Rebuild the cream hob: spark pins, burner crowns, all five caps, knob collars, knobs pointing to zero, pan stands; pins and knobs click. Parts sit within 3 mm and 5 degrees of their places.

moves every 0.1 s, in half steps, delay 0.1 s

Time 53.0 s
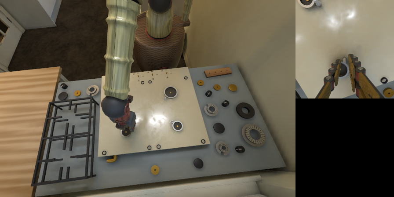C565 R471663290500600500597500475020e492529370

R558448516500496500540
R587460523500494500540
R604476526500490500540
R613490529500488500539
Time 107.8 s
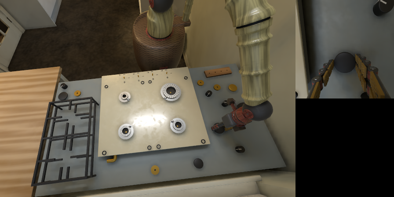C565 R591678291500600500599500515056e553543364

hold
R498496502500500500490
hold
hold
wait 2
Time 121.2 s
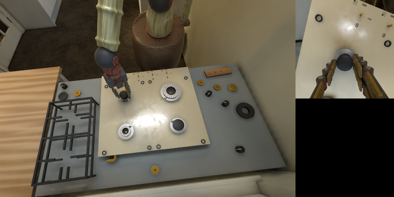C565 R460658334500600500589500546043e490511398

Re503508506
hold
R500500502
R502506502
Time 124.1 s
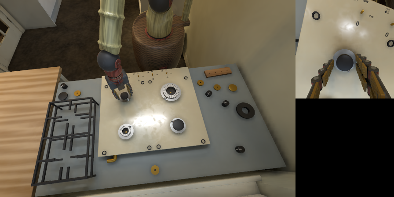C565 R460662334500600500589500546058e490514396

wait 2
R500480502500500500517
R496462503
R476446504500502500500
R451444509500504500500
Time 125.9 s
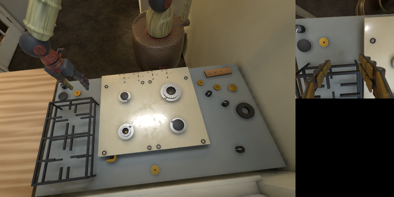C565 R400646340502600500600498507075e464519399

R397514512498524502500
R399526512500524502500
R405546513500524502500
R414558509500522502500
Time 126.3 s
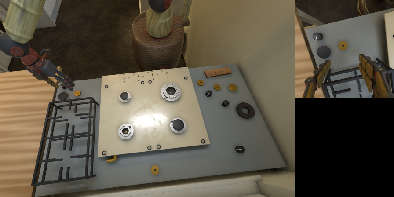C565 R378649342501600500600499490075e450528397

R428570509498520502500
R440570507498516502500
R459558507
R474538505500504502500
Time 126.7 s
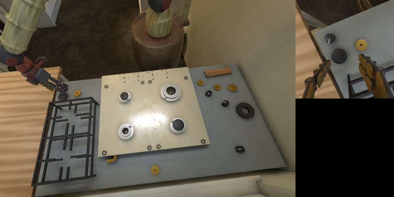C565 R362663343502600500597499476075e438542394

R489518504
hold
hold
hold
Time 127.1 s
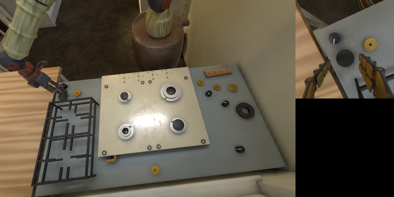C565 R358668344501600500597499474075e434547393

R502508500
R504522499
R504532499
R502532502
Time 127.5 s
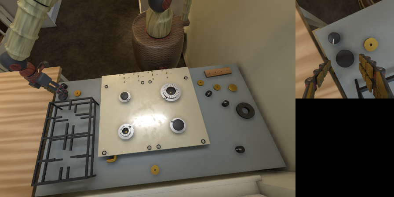C565 R358671343501600500597499474075e434549393

R502528502498500502500
R503522504
R503510504
hold
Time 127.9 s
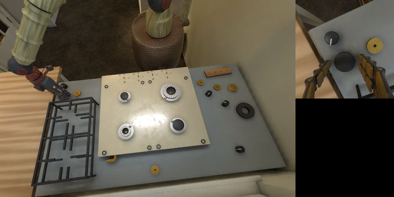C565 R358677343500600500597500474075e433552392

hold
R502494502500500500474
hold
hold
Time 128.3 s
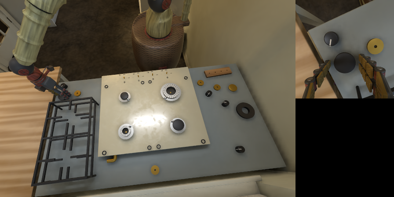C565 R358678343500600500597500474075e433552392

hold
hold
hold
hold
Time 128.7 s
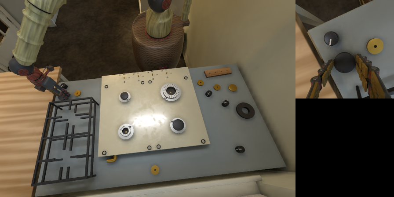C565 R358678343500600500597500474056e433552392

hold
hold
hold
R502496502500500500490
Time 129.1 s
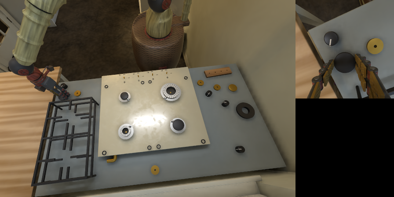C565 R358678343500600500597500474056e433552392

hold
hold
hold
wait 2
R502480502
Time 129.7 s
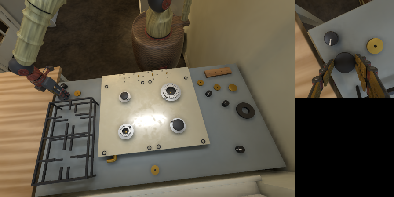C565 R358678343500600500597500474055e433552392

R504458501
R513428496
R528410489
R539398481
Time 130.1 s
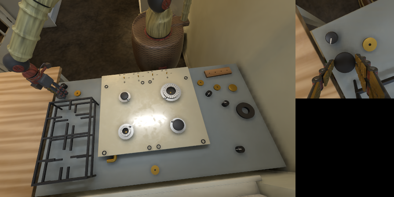C565 R360669342500600500597500474055e435548393

R548400475
R560412469
R572428461
R587450454
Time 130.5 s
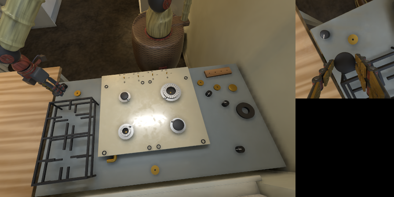C565 R371650337500600500597500474055e444535394

R595470451
R599486450
R598492448
R598494448
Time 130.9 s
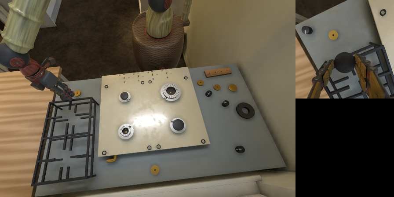C565 R387646327500600500597500474055e455527391

R599496450
R599496450
R600494448
R600494448
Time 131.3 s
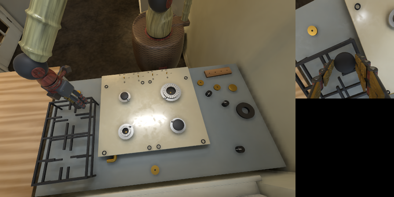C565 R410646315500600500597500474055e465524387

R600496448
R599500450498502498500
R598502448
R597508450
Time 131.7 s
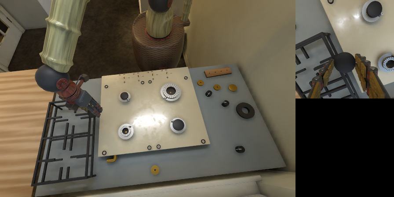C565 R430646304500600500596500473055e475523382

R597514450
R597520450
R597522450500500500500
R591524453
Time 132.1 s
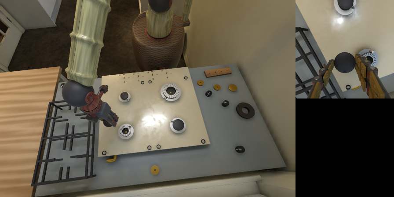C565 R447649294500600500596500473055e483524376

R584524457
R560524469
R536524484
R514514498
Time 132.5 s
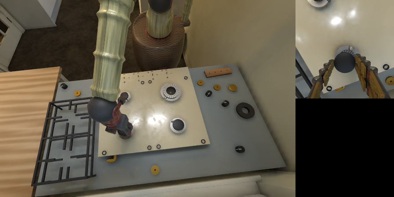C565 R465656284499600501596501473055e490529369

hold
hold
hold
R500502502
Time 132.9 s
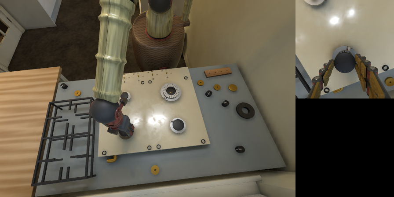C565 R466657284500600500596500473055e490530368

R501508504
R501510504
R501504504
R501500504
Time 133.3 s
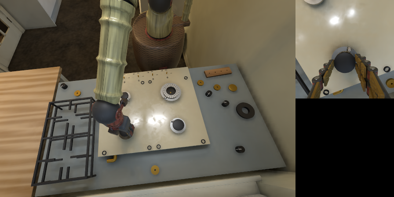C565 R465660284500600500596500473055e490531368

R503500504
R502502502
R502504502
hold
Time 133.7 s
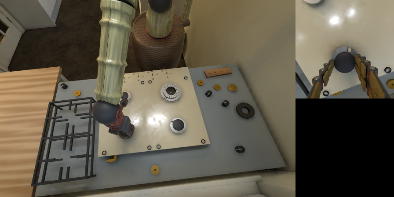C565 R465661284500600500596500473055e490531367

hold
hold
hold
R502498502500500500514
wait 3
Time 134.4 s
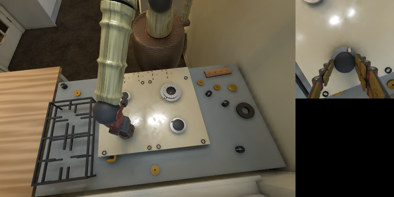C565 R466661284500600500596500473055e490532367

hold
R501496504
hold
hold
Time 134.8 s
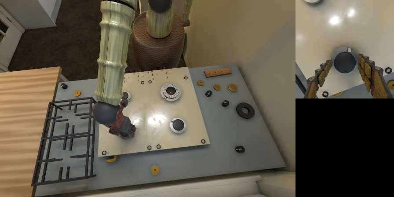C565 R466662284500600500596500473069e490532367

hold
hold
R502478502500500500540
R509460503500500500540
R538450507498500500540
